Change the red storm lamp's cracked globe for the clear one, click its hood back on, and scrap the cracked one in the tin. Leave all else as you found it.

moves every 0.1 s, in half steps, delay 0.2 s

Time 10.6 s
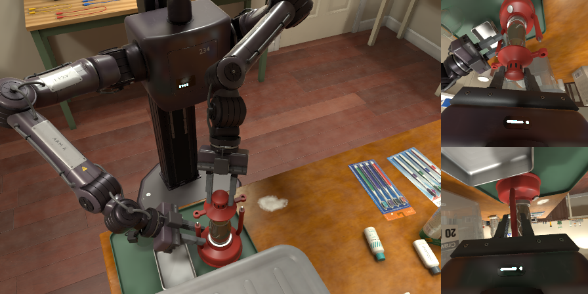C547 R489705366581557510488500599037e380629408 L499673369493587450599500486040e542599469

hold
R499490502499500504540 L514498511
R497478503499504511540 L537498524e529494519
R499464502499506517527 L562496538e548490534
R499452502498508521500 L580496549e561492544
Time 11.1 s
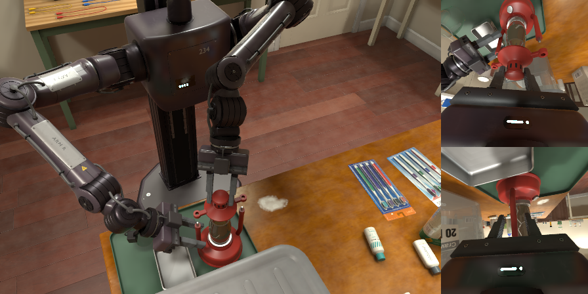C547 R488704366580559510488500599058e380627409 L501674370493587451599500486040e545598471

R504450507498510528500 L590498555e566494553
R517458514498510530500 L590498556e563498558
R529468519498512530500e558436497 L580498549e554500553
R534480523498512530500 L564498539e540502542
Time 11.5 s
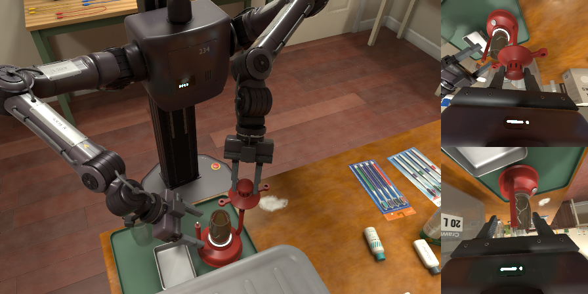C547 R489694366569573504495499600078e384617410 L519673381493586450599500486040e560596484

R534486521499508523500 L544498527e525502526
R526490517499506517500 L519498513e510502512
R516494512500504513500 L504498505
hold
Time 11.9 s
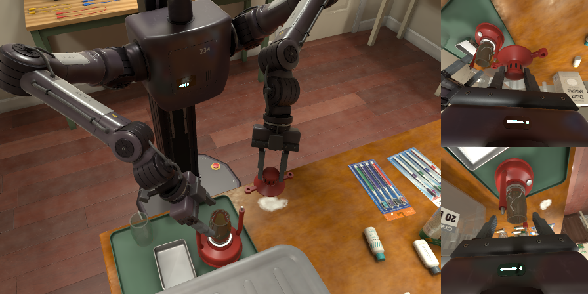C547 R496690371553585499503500600078e396606410 L532673388493586450599500486040e566596491

R502498506
R501498504500502500500
hold
hold
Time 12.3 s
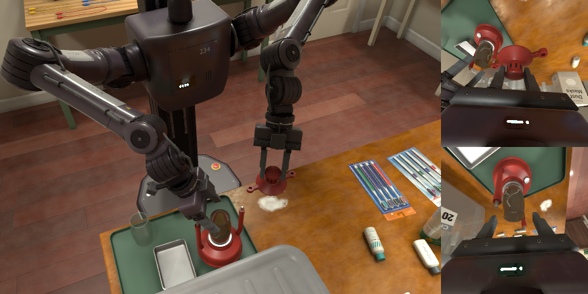C547 R498690372550587498504500600078e399605410 L532673388493587451599500486040e566596491

hold
R509508502
R517522501
R517534501498498501500
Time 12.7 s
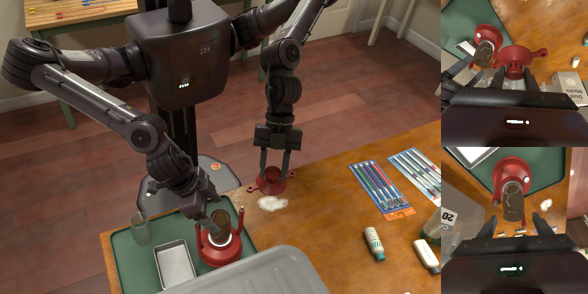C547 R498690371550587498505500600078e400605410 L532673388493587450599500486040e566596491

R510540499
R504536501
R499526502
R499514502
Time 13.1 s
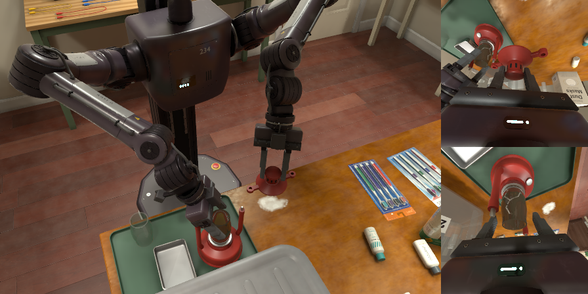C547 R501699371549587498504500600078e403608406 L532673388493587451599500486040e566596491

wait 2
R501498504500500500475
hold
R499498502
hold
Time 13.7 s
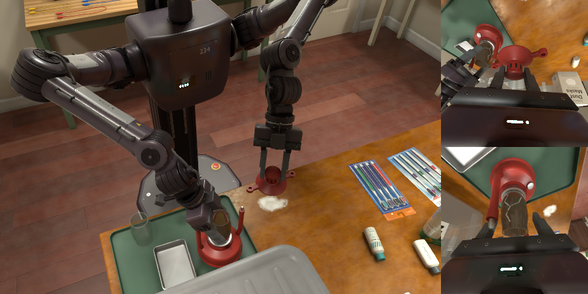C547 R501701371550587498504500600078e404609406 L532673388493587450599500486040e566596491

hold
hold
hold
hold
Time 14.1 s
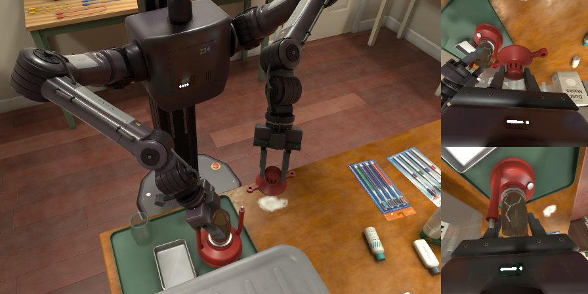C547 R501701371550587498504500600057e404609406 L532673388493587450599500486040e566596491

R501476502500500500494
R499452504500502500500
R486432510500506500500
R468428520500510500500
R442450536500520500500
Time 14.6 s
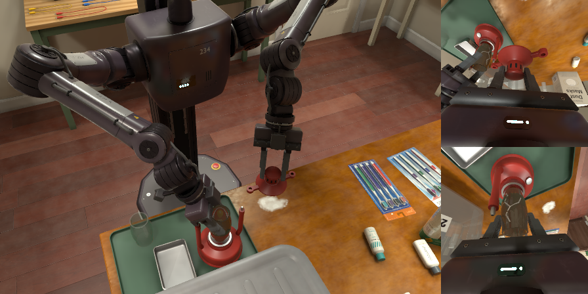C547 R500692372549587497506500600057e400606409 L532673388493587451599500486040e566596491

R418480548500528500500
R409496552500530500500
R413506551500530500500
R430530544501526502500
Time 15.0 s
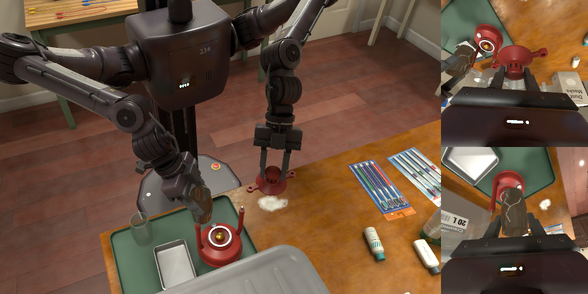C547 R484685381549586487525501597057e381608418 L531673388493587450599500486040e566596491

R449556532501518502500
R474574516501510502500
R492580507 L502500501
R497578505
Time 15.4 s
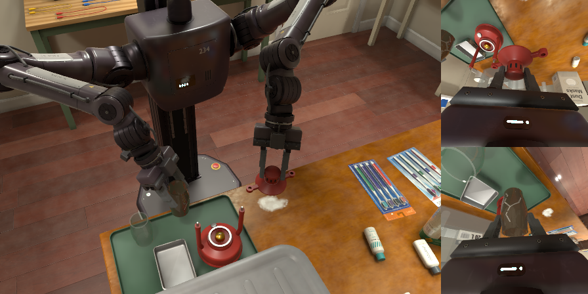C547 R472696388546587480539500592057e371618422 L531673388493587450599500486040e566596491

R499564504
R499546502
R501530502499500498521
R501516502
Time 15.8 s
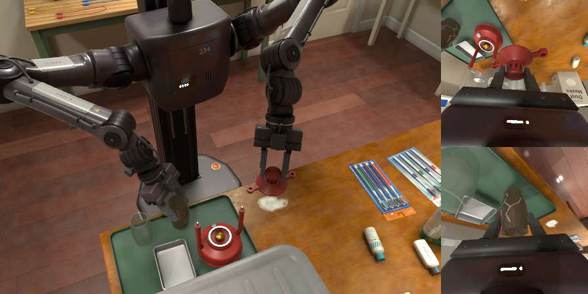C547 R472711388545587481539500592057e373621417 L532673388493587451599500486040e566596491

hold
hold
hold
hold
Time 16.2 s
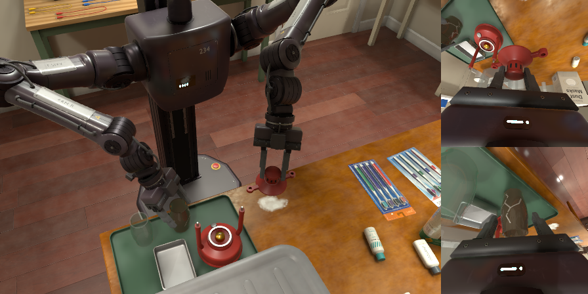C547 R472714388546587480539500592078e374621417 L532673388493587450599500486040e566596491

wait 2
R501478504
R499456502
R494438500
R484432494
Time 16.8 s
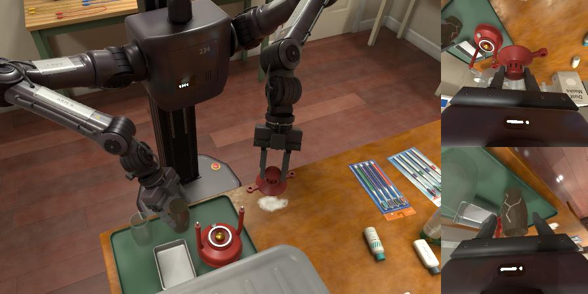C547 R472711388546587480539500592078e372621418 L532673388493587451599500486040e566596491

R456448480
R431472464e445580533
R421488461e454620526
R427498466e474646512
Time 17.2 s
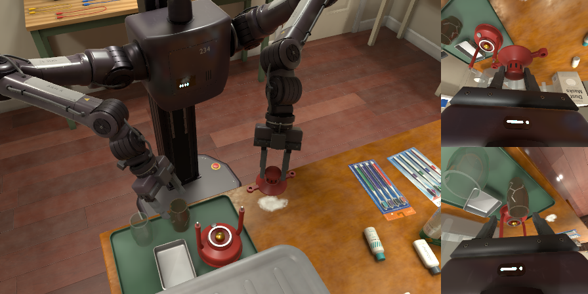C547 R465699384546587480539500592078e362631426 L532673388493587450599500486040e566596491

R443502476
R453504483
R474500491e499508504
R489500497e495482504
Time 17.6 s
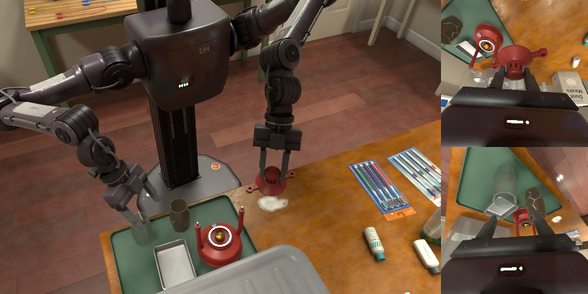C547 R451698377547586481539499592078e359658429 L531673388493587451599500486040e566596491

R494500502e496480501
Re498486499
hold
hold
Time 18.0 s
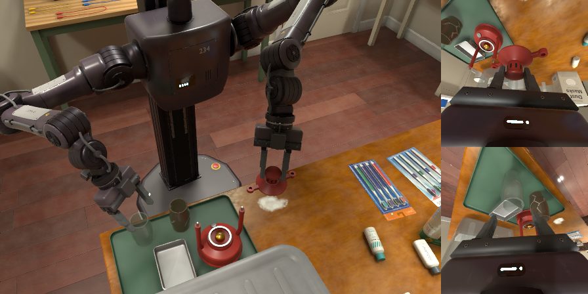C547 R448698376546587481539500592078e358656430 L532673388493587451599500486040e566596491

hold
R493518506
R485534507500498500500e498524513
R487526506e495508512
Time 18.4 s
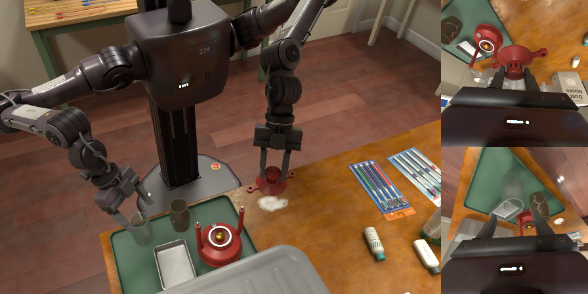C547 R448700376546587480539500592078e358658430 L532673388493587450599500486040e566596491

R495510504
hold
hold
hold
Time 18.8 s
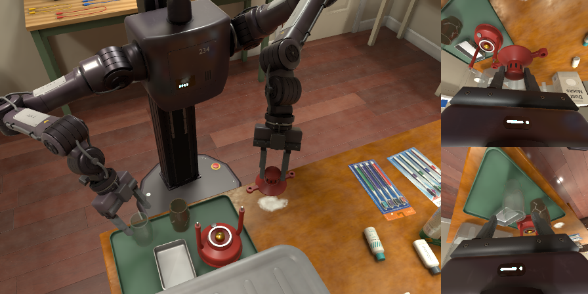C547 R446704376546587481538500593078e358660433 L532673388493587451599500486040e566596491

hold
R499524502500502500500e497488503
R499546502
R499544504
R501528502
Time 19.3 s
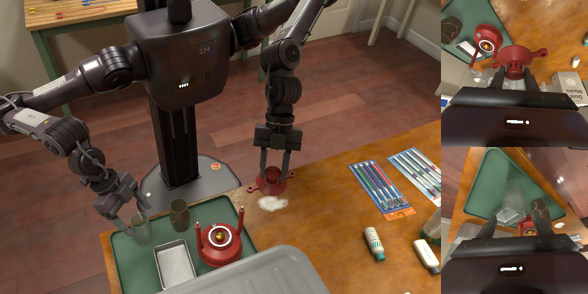C547 R446708376546587481539500592078e357660434 L532673388493587450599500486040e566596491

R501516504
hold
hold
R499496502498500501476
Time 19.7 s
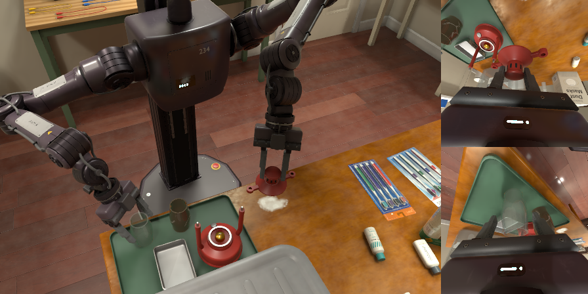C547 R446714376546587481539500592078e357661435 L532673388493587451599500486040e566596491

hold
hold
hold
hold
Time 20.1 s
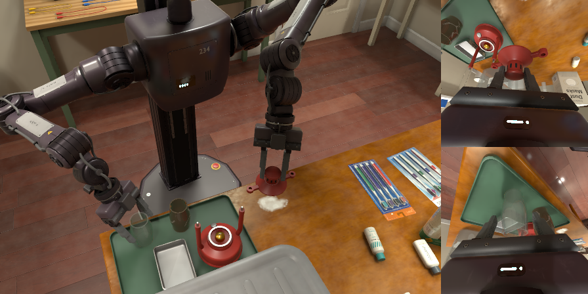C547 R446713376546587480539500592074e357662435 L532673388493587450599500486040e566596491

R501498502500500500494
hold
hold
hold
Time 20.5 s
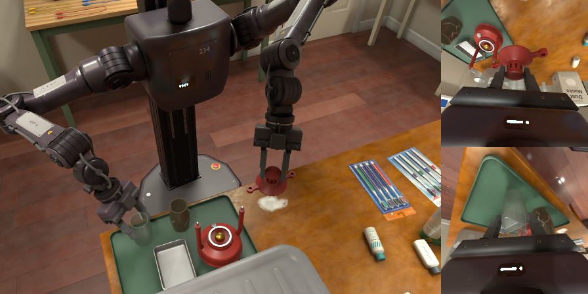C547 R446713376546587480539500592057e357661435 L532673388493587450599500486040e566596491

hold
R501476504
R501448504
R501424502
R503410503
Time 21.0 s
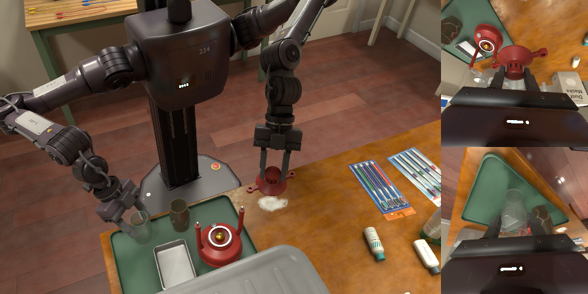C547 R446708376546587480539500592057e357660434 L532673388493587451599500486040e566596491

R510404505501498502500
R523408506501496502500
R555434510501492504500
R584468516502488506500
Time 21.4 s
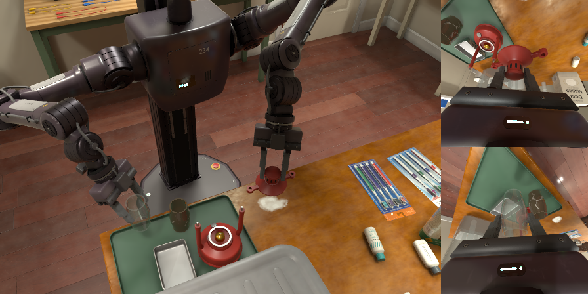C547 R449688377545587481538501593057e359648428 L532673388493587450599500486040e566596491

R598490521502484506500e561376459
R603498521502482506500e577398456
R603500517502482506500e591412454
R601500509502484506500
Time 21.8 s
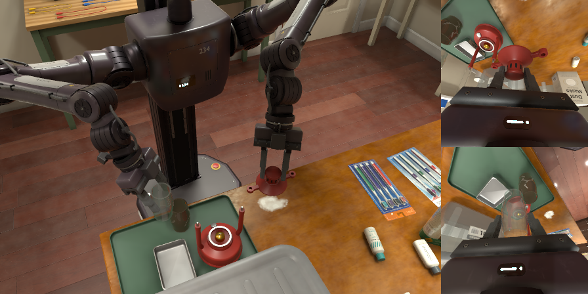C547 R469684380542590487527501596057e371620420 L532673388493587450599500486040e566596491

R600500493502482506500
R597500477502482506500
R593502464502482506500
R583508458499484504500
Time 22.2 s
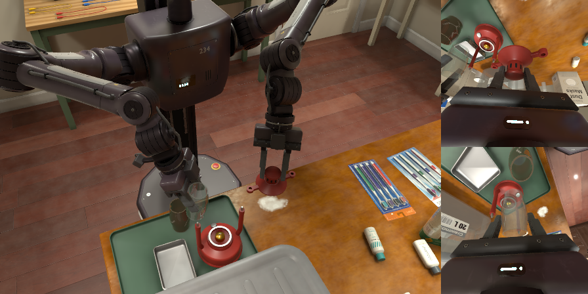C547 R491684378538592495514500599057e395606411 L532673388493587450599500486040e566596491

R555528469499488502500
R525546486
R505544496500498500500
R499528498
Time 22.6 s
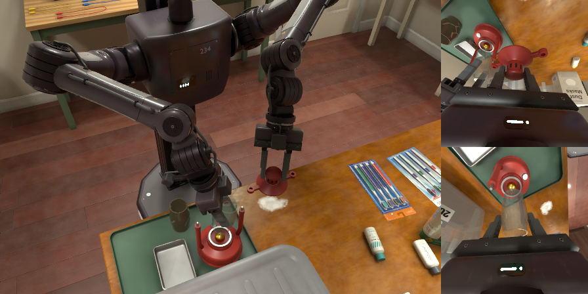C547 R504691371535594498505500600057e412606406 L532673388493587451599500486040e566596491

R498516501
hold
R499500502
hold
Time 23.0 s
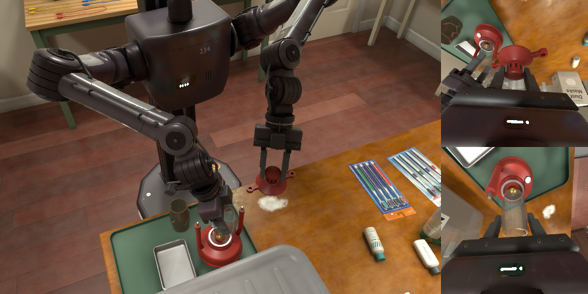C547 R504695371535594499504500600057e413608404 L532673388493587450599500486040e566596491

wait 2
R492512500
R487524500498500499500
R492520502497500497500
R499508502500500494500
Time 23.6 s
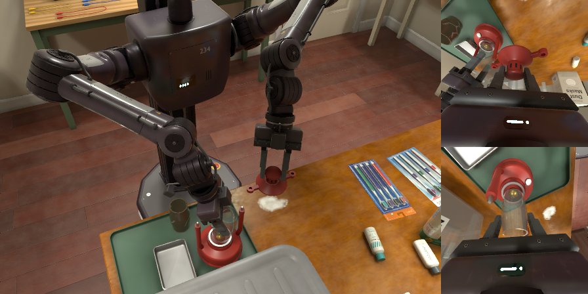C547 R503698371536593498505500600057e412609404 L532673388493587450599500486040e566596491

R494504502500500485500
R489504503499500477500
R490502503499502482500
hold
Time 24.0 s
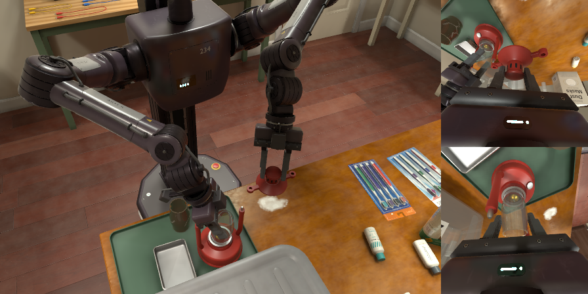C547 R501700371545589498505500600057e404613403 L532673388493587450599500486040e566596491

R501498502
hold
hold
R497500503499498498500
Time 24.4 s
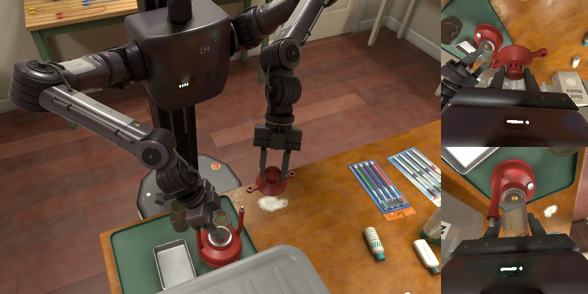C547 R501701371548588497505501600057e401614403 L532673388493587451599500486040e566596491

R497502503501498496521
hold
R499502502
hold
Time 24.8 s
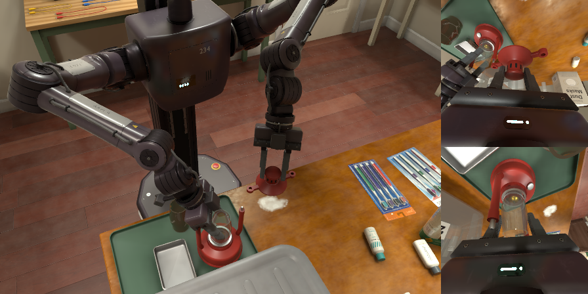C547 R500701371550587498505500600057e400615404 L532673388493587450599500486040e566596491

hold
hold
hold
hold
hold
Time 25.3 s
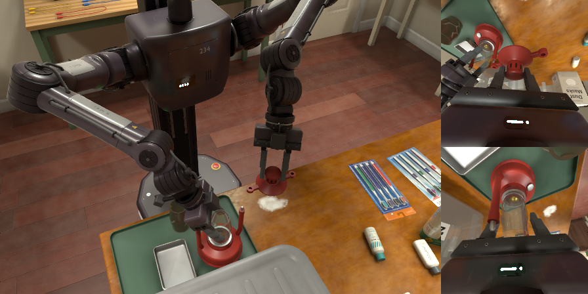C547 R500701371550587498505500600078e400615403 L532673388493587451599500486040e566596491

hold
R501476504
R499454504 L496498501
R491434511500502500500 L479498492498500501500
R480428523500504500500 L458496479
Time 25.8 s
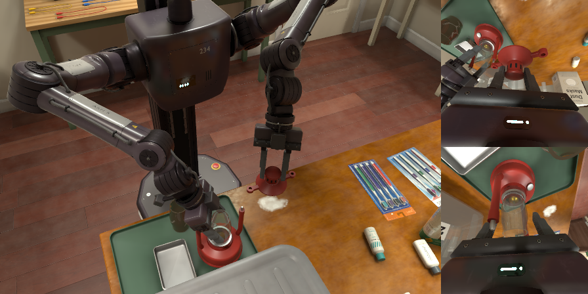C547 R500698371550587498505500600078e399613405 L532673388493587451599500486040e566596490

R459448546498510501500e449498526 L440494468498498501500
R438478565500516500500 L427494459e448500447
R427498570500520500500 L417494454496500499500e439502443
R427510564500522500500 L415492453e437506444
